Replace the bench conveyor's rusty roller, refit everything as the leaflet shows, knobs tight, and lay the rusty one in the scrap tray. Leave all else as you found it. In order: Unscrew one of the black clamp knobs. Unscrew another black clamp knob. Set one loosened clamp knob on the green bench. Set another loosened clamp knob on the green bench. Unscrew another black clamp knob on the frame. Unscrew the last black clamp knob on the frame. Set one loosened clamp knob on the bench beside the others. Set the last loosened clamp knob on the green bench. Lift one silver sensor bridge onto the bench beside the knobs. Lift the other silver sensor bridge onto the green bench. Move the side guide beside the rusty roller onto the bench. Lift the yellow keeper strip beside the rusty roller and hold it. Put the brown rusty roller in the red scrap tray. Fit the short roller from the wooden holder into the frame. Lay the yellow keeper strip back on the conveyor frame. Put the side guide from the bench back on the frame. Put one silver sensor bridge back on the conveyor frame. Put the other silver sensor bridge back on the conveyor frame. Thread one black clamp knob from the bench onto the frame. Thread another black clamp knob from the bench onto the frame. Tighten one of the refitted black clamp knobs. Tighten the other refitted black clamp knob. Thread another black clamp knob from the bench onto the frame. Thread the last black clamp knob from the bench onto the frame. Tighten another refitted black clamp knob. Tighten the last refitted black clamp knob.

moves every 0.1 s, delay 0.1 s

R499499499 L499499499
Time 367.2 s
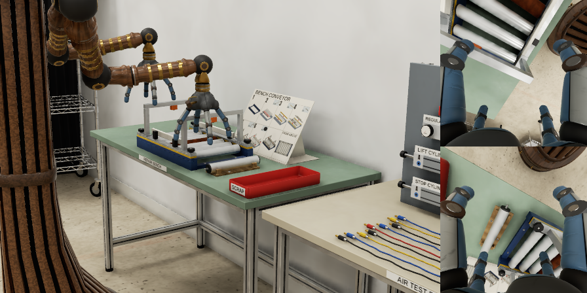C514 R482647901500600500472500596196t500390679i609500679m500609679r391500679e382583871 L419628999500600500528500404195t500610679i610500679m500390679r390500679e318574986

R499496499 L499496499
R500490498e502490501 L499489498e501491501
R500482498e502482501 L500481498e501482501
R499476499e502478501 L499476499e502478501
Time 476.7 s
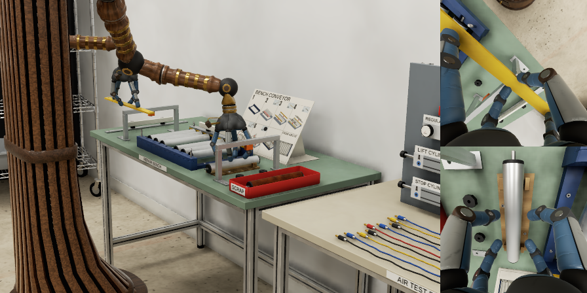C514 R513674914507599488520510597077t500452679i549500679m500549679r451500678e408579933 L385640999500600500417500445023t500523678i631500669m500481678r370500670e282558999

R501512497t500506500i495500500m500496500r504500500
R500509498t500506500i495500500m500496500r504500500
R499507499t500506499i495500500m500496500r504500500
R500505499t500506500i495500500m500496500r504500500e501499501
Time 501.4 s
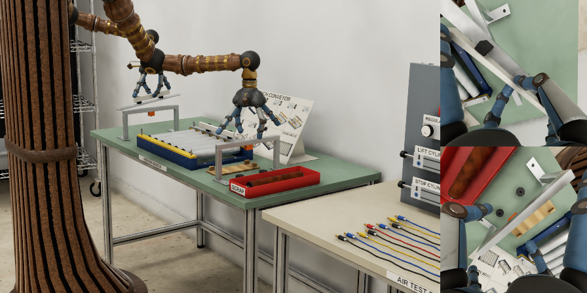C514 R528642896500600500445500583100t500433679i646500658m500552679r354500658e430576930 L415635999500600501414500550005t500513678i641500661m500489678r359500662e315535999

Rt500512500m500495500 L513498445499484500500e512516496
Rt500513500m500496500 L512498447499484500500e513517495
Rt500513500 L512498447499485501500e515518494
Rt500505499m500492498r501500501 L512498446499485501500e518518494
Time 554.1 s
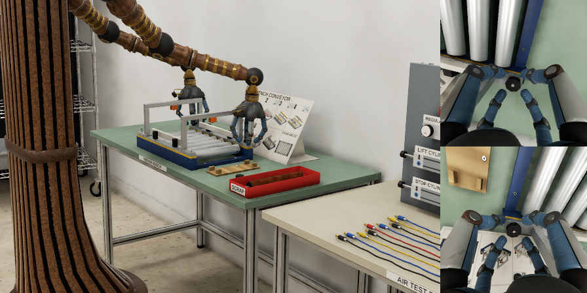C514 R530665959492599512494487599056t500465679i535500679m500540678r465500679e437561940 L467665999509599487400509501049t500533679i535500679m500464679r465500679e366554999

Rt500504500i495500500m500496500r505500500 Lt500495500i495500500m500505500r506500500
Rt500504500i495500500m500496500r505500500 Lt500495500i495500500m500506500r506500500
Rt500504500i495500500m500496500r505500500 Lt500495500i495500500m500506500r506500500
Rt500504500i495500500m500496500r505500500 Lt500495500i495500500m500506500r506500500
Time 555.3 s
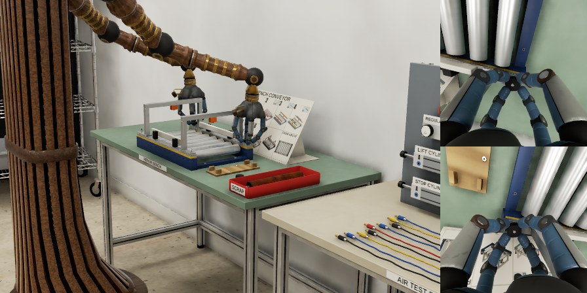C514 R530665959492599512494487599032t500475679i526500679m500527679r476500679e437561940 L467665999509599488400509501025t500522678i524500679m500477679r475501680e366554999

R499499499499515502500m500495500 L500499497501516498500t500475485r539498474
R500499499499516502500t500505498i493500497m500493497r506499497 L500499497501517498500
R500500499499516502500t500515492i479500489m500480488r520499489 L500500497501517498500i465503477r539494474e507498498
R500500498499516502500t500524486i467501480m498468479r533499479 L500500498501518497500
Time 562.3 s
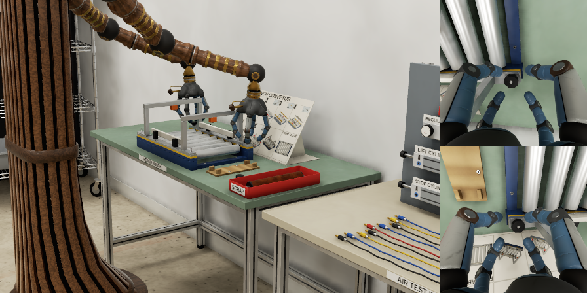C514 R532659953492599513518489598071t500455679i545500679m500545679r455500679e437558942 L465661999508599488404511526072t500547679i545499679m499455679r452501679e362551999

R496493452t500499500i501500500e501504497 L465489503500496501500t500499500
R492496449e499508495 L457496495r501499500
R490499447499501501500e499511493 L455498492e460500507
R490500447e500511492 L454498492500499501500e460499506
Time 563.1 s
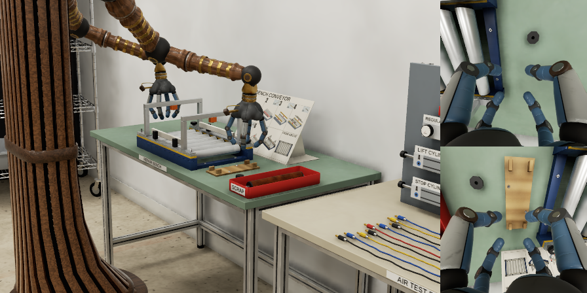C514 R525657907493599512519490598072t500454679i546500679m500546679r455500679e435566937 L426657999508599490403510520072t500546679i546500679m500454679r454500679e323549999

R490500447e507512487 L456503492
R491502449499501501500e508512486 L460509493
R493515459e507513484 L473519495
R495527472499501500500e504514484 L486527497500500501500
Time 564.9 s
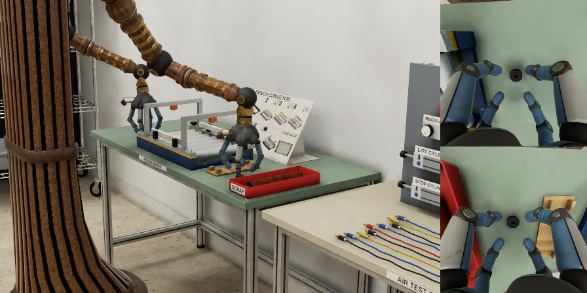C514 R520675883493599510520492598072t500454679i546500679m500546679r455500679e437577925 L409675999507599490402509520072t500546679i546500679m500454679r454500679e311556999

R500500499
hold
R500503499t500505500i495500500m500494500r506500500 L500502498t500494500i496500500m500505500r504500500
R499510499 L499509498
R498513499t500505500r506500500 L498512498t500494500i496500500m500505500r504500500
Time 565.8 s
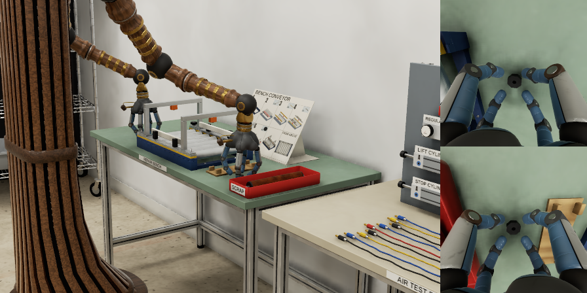C514 R520682883493599511520491598052t500464679i537500679m500535679r465500679e437580922 L408682999507599490402509520052t500534679i539500679m500463679r461500679e313560999

R500506499t500505500i495500500m500494500r506500500e503499499 L500505499500499500500t500494500i495500500m500505500r504500500
R499504499t500505500i495500500m500494500r506499500 L500502498t500494500i495500500m500505500r504500500
Rt500504500i495500500m500494500r505499500 Lt500495500i495500500m500505500r504500500
Rt500504501i495500500m500494500r505499500 Lt500495500i495500500m500505500r504500500
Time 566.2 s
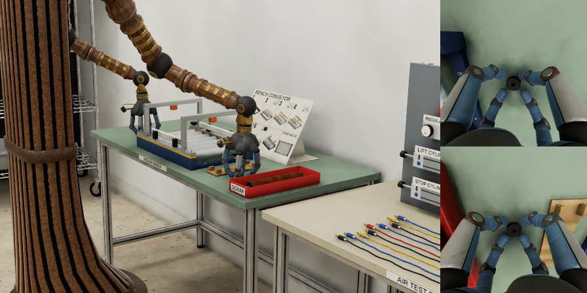C514 R520683883494599510520492598040t500470678i532500679m500530679r472501679e438579922 L408683999507599490402509519040t500527679i534500679m500468679r465500678e313560999

Rt500503501i495500500m500494500r505500500 L501501498t500495500i495500500m500505500r504500500
Rt500503501i495500500m500494499r505500500 Lt500496500i495500500m500505500r504500501
Rt500504500i495500500m500494499r505500500 Lt500496500i495500500m500506500r503500501
Rt500499500i495500500m500498499r505500500 Lt500501500i495500500m500501499r504500500
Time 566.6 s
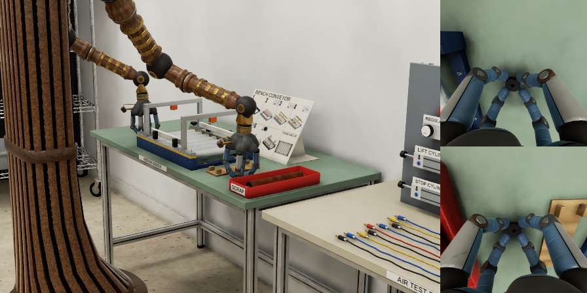C514 R520683883493599510520492598030t500475679i527500679m500524679r477500679e438580922 L408683999507599490402509519029t500522679i528500679m500473679r470500678e314561999

Rt500501500i497500499m500496499r502500499 Li495500500r505500500
Rt500505498i492500496m500491496r507500496 Li495500500r505500500
Rt500509496i487501493m499486493r512501493 Li499500500
Rt500510495i485500492m499484491r515500492 Li498500499r499500500
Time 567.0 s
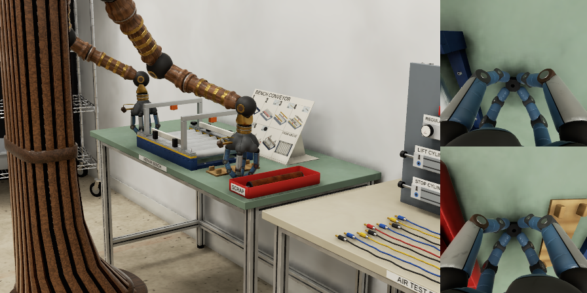C514 R520683883494599510520492598027t500475678i525500679m500522679r478500679e438580922 L408683999507599490402509519030t500522678i524500680m499473679r475500679e314561999

R499495500 L500495498t500497499i493500497m501506498r504500498
R499481500m500485492 L499486498t500493497i487500494m501512495r510500495
R500465499e501490512 L499474499t500490495i484500492m501515493r515500493
R499454499e502486515 L499466499r514500493
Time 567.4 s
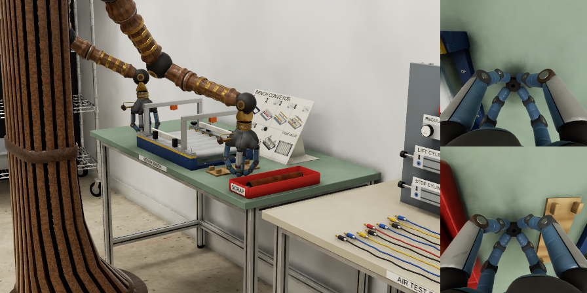C514 R520678883494599510520491598026t500476678i525499678m500522679r479500678e437579923 L408679999507599490402509519027t500521678i522500679m499475678r476500678e312560999

R492453503e495486517 L499462498
R482458511e485486521 L500460495t500492496
R471471520e473488523 L500464487
R462486526e462491522 L499472475
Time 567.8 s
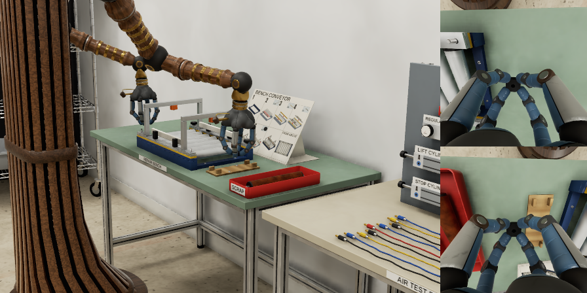C514 R512657888494599511520491597026t500476678i525499678m500522679r479500678e429572935 L408661999507599490402509519026t500521678i522500679m499475678r476500678e306550999

R458495529e457492520 L499482465
R457498530e455490519 L500491460
R456499530e455488517 L500497459
R456500530e454486516 L500498460
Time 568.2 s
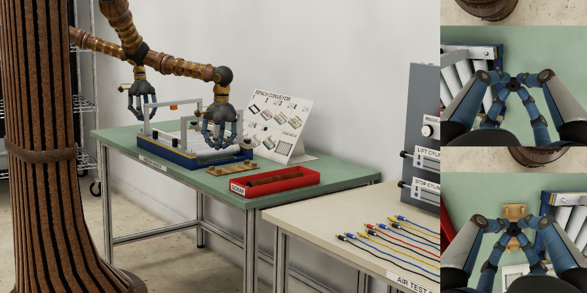C514 R496656900494599511520491597026t500476678i525499678m500522679r479500678e413569941 L408656999507599490402509519026t500521678i522500679m499475678r476500678e305550999

R458500529e456485513 L499498463
R461499527e459484511 L499498467
R466499523e465484508 L500499473
R471500519e472487505 L500502477
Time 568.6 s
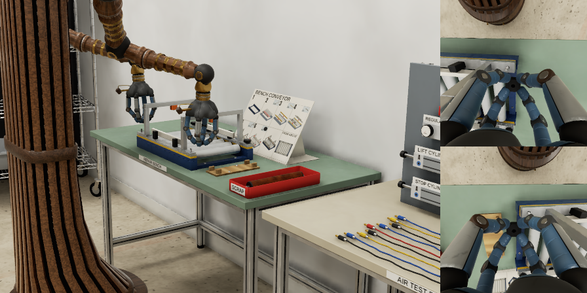C514 R478656913494599511520491597026t500476678i525499678m500522679r479500678e392562948 L407655999507599490402509519026t500521678i522500679m499475678r476500678e306554999

R480503513e480492503 L500504483
R489508507e491498500 L500506491
R495508503500499501500e497500499 L500506496
L500503497
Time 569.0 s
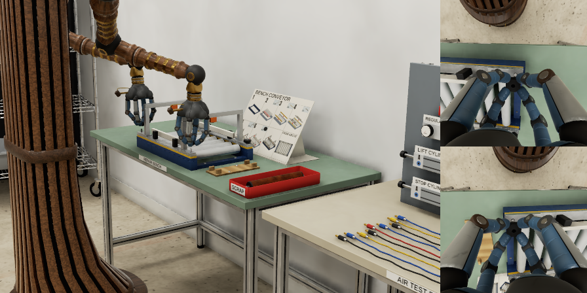C514 R470658919494599510520491598026t500476678i525499678m500522679r479500678e383559949 L407658999507599490402509519026t500521678i522500679m499475678r476500678e307557999

hold
Lt500493496i487500493m501511494r511499494
Lt500492496i485500493m501512494r513499494
R500501499 L499501498
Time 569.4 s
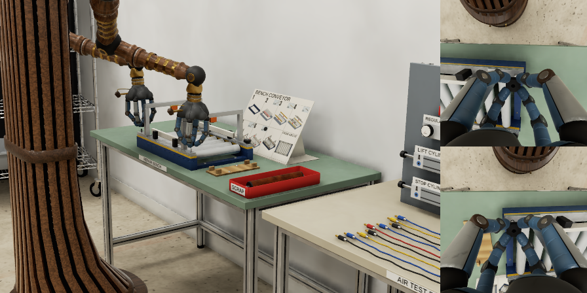C514 R470659919493599510520491598026t500476678i525499678m500522679r479500678e383559948 L407658999507599489402509518026t500521678i522500679m499475678r476500678e307557999

R500505500 L498504499
R500507499m499486493 L497506499i486500492
R500505499 L498505499t500493496i488500493m501510495r511500494
R501503499 L500503500
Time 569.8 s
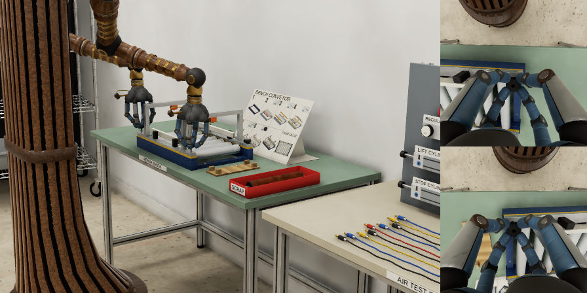C514 R470661919493599510520491598026t500476678i525499678m500522679r479500678e383560948 L407661999507599489402509519026t500521678i522500679m499475678r476500678e307558999

R502502500 L502501501i488500494
R501501501 L501500501
R498500502 L498500502
R497500501 L497500501t500492496i485500493m500512495r512499494
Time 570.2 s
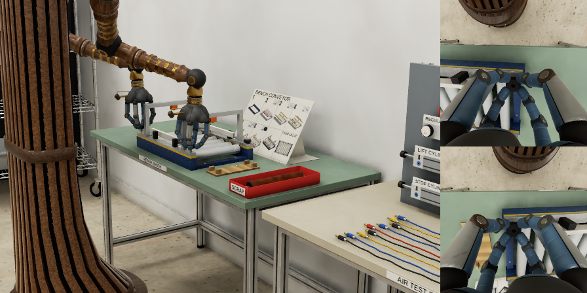C514 R470662919493599510520492598026t500476678i525499678m500521679r479500678e383560948 L407661999507599489402509519027t500521678i522500678m500475678r476500678e307558999

R496500498 L496500498m500512494
R497500496 L497500496
R500500495 L501500495m500513494r513500494
R502500495 L503500496
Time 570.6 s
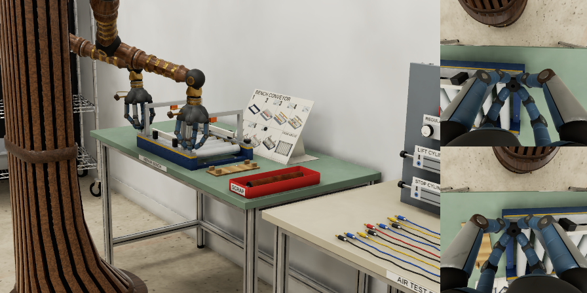C514 R470662919493599510520491598026t500476678i525500678m500522679r479500678e382560948 L406662999507599490402509519026t500521678i522500679m499475678r476500678e306558999

R504500498 L504499499t500494497i488500494m500510495r511500495
R503500501 L503499501t500492497i487500493m501511495r512499494
R500500502 L500499502t500492496i486500493m501512495r513499494
R499501501 L499500501m501512494
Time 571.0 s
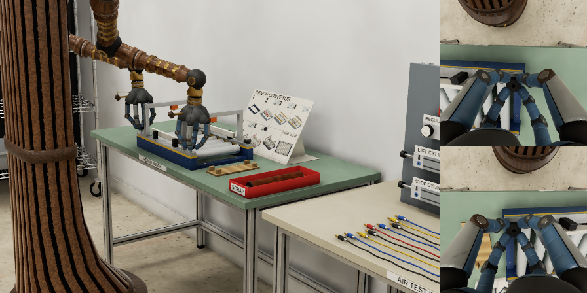C514 R470662919493599510520491598026t500476678i525499678m500521679r479500678e383561947 L407662999507599489402509519026t500521678i522500679m499475678r476500678e307559999

R499503499 L499503500
R499503498 L499503499
hold
hold
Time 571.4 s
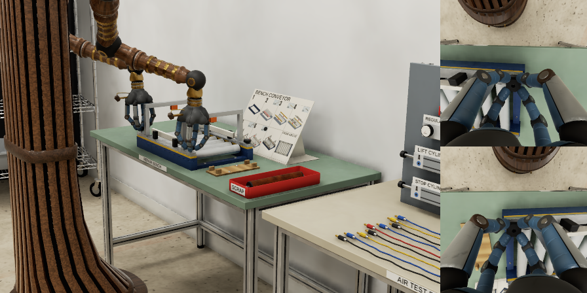C514 R470663919493599510520491598026t500476678i525499678m500522679r479500678e383561947 L407663999507599489402509519026t500521678i522500679m499475678r476500678e307559999

hold
R500501498t500505498i493500497m499493497r507500497 L500500498t500496498i493500497m500506498r507500497
R499502498t500501500i499500500m500499500r501500500 L499501499t500501500i499500500m500501500r501500500
R496502495t500499500i501500500m500501500r499500500 L496501502i501500500m500499500r499500500
R493501491t500498500i501500500m500501500r498500500 L492501505t500502500i501500500m500499500r498500500
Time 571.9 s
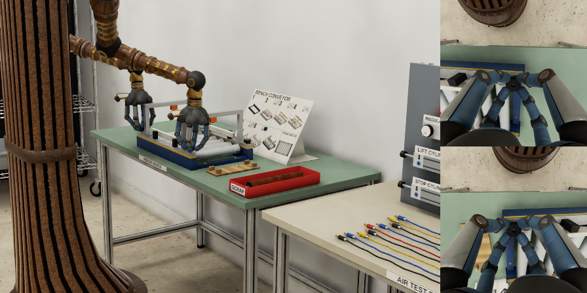C514 R470664919493599510520491598028t500475678i526500679m500523680r478500679e383561947 L406664999507599489402509519029t500522678i524500680m500474679r476500679e307559999

R491502488t500497500i502499499m500501499r498499499e497500500 L489501507t500503500i501501499m499499499r497500500
R490502487t500496500i503500500m501499498r499499499 L488501508501500501500t500503500i500501498m498501498r496500500
R489503486t500491500i509500500m502503496r491499498 L488502509t500509500i508501498m497498497r491500500
R489503486t500486500i514500500m504506494r484499498 L488502508t500514501i515500499m496496496r486500501e495493503
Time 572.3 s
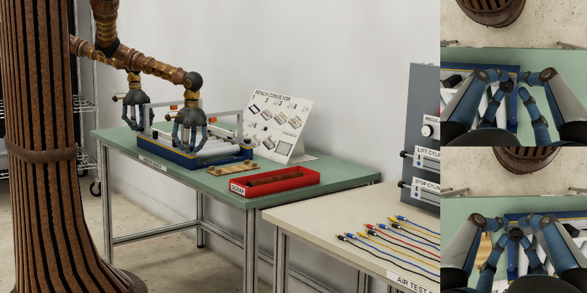C514 R467664916494599511520490598046t500472678i528499679m496538683r473500679e381561947 L403664999507599490402509519046t500525678i526500679m504460682r473500678e304558999

R490503486t500483500i518500500m506508493r479500499 L488502508t500518501i519500500m494493495r482500501
R490502486t500482501i519501501m507509494r480500501 L488501508t500519501i519500501m494491495r481500501
R491501487t500482500i519501500m504513495r482500501 L489500506t500519500i518500501m498484496r481500500
R494501489500501500500t500486500i515500500m501515497r486500501 L491500503500501500500t500516499i516500500m500482497r484500499
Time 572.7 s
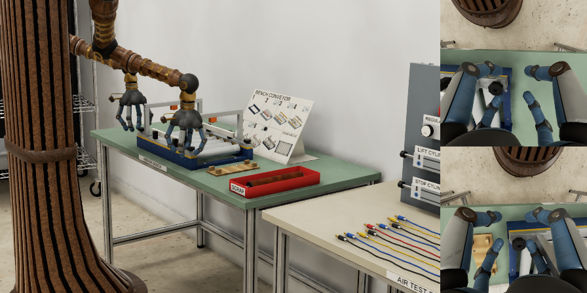C514 R463665911493599510520491598082t500451679i548500679m501553677r452500678e379563945 L398665999506599490402508519080t500547679i547500679m497447677r453500679e300555999

R506501493m503511499 L495500491t500510500m502489501r490500500
R519500495m503507500 L497500479m502499503r495500500
R522500492i502500500m500503501 L494500477m502505503
R518500487m498499502 L489500480m505509502
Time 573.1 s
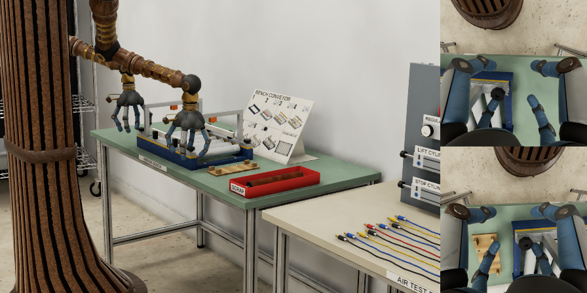C514 R468666908493599510520491598110t500440679i559500679m506570676r441500679e384566944 L396665999507599490402509519110t500560679i560500679m496430678r440500679e298556999

R511499480m497494502e515507497 L481500486m505513501
R503499475m496490502 L475499494m504516500
R487500473m496485501 L473499511m501515499
R473500478m499484501 L478499525m499511499
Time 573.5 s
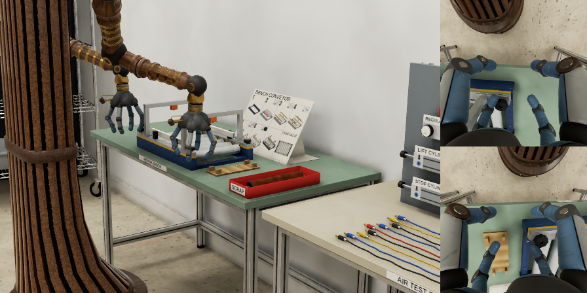C514 R471666900493599511521491597110t500440679i560500679m499570678r441500679e389569942 L388665999507599490402509520100t500560679i560500679m503440680r440500679e292555999

R471500500m503487500 L500499527m498501499
R478500522m502496500e477482510 L522499521m498496500
R495500527m501501500e489484510 L529500506m498494500
R510501522m500505501e502492506 L524500491
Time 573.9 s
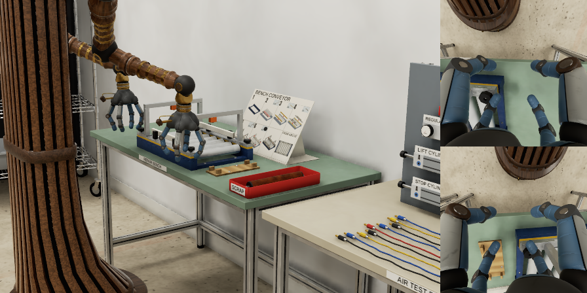C514 R460665903494599511521491597095t500440679i560500679m500555678r441500679e380566943 L390665999507599490402509520096t500560679i560500679m500444679r440500679e292551999

R517500512m498507501e510499503 L515499481m501496500
R519500504m495508501e514502501 L507499477m504494501
R520499495m494506501e517505499 L497499476m505494501
R517499487m493500500e517507497 L489499477500501500500m512497501
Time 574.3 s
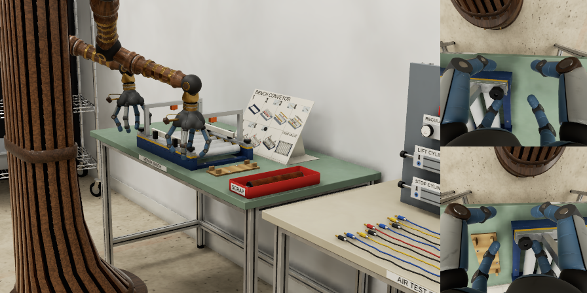C514 R467666909493599510519491598105t500440679i560500679m507564679r441500679e383565945 L396665999507599490402508519103t500560679i560500679m490437679r440500679e299555999

R511499479m492495500e515509496 L480500483m513505500
R503499473m491491499e510509494 L474499492m509511499
R488499472m494488499e498507494 L472499510m505513498
R474500479m499491499e486501498 L478499524m501510498
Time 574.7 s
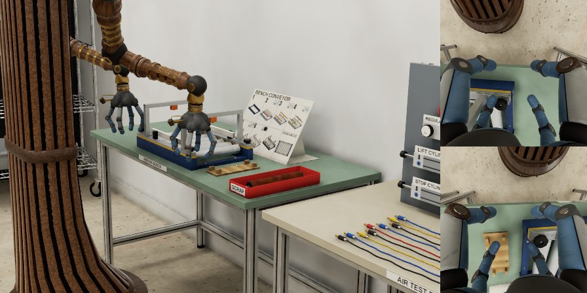C514 R471666900493599510521491597104t500440679i560500679m497564679r441500679e389568943 L388665999507599490402508520104t500560679i560500679m504436679r440500679e293555999

R472500501m503497500e478491504 L500500527m499505499
R479500521m504500500e478483508 L522500521m496500501
R496500526e489486508 L528500505m496498501
R510501523m502505501e502493506 L524500490m497496501
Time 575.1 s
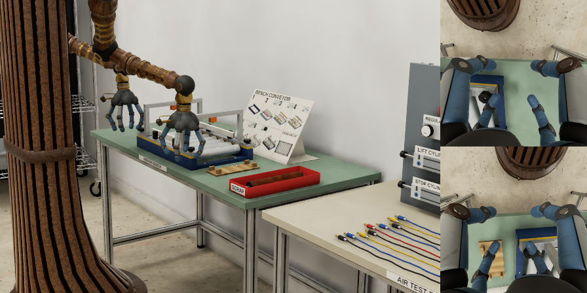C514 R461665904494599511520491597094t500440679i560500679m502554678r441500679e380564945 L392665999506599489402508520094t500560679i560500679m499446678r440500679e295551999

R518501514m498508501e510499503 L516500481m500493501
R520501505m496508501e515502501 L507499477m503492502
R520499495m495505501e517505499 L497499476m505492502
R517499486m494500500e517507497 L488499477m507496501
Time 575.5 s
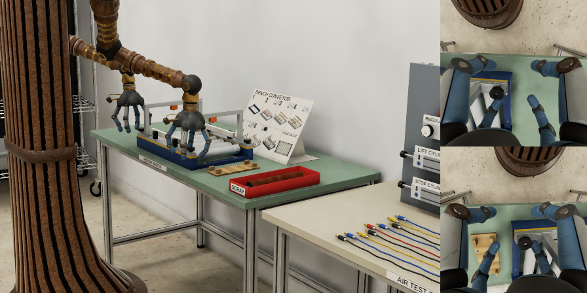C514 R468666908493599511520491598107t500440679i560500679m506567679r441500679e385565945 L396666999507599490402508519107t500560679i560500679m491433680r440500679e299555999

R512499478m493495500e515509495 L480499484m508504500
R504499473m492491499e511509494 L474499492m508510499
R488499472m495488499e498506495 L472499510m508514498
R475500478m499489499e486501498 L477500525m504515498
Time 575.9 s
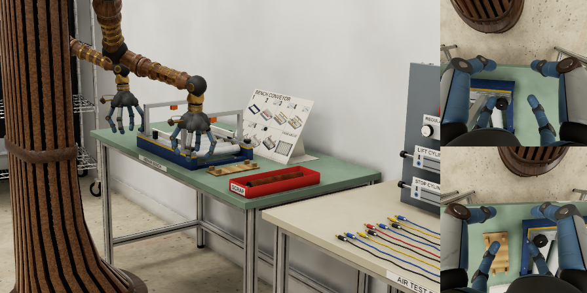C514 R471666900493599510521491597105t500440679i560500679m497564679r441500679e389568943 L389665999507599490402508520108t500560679i560500679m503432680r440500679e294554999

R473500501m502496500e479491504 L499500528m500510499
R478500521m504500500 L519500522m497503500
R489500517 L518500511m495498501
L507499502
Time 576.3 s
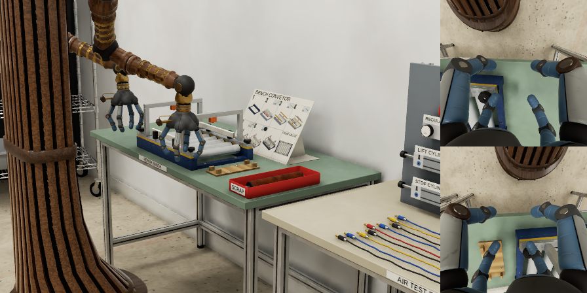C514 R460665902494599511520491597098t500440679i560500679m499557678r441500679e381565944 L390666999507599490402509520095t500560679i560500679m504445678r440500679e293550999

hold
hold
hold
hold
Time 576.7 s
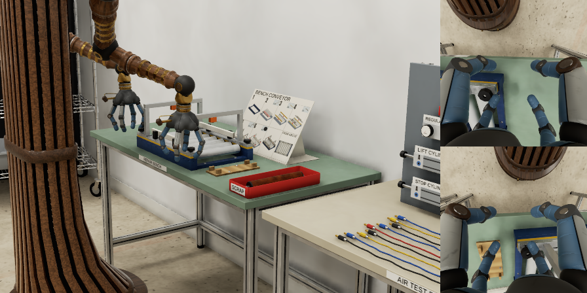C514 R460666902493599510520491597100t500440679i560500679m500559679r441500679e380564945 L390665999506599490402508520099t500560679i560500679m500441679r440500679e294550999

R500500500
L499500499
L499500499
hold
